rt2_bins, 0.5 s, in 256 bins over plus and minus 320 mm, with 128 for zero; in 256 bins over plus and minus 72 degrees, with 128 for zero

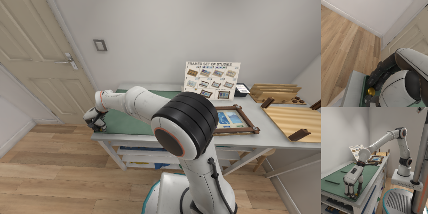R 347 603 27, -1 0 -100, 16 99 0, 20, tips 22 46 177, 33 87 178, 9 87 178, -14 57 94, -30 55 85. Base. Camera 21 170 609, 70 10 -71, 15 -99 0

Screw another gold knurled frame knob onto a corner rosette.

0 128 128 128 128 128 128 255 128 131 127 128 127 127 128 126 127 128 128 127 128 128 127 128 128 128
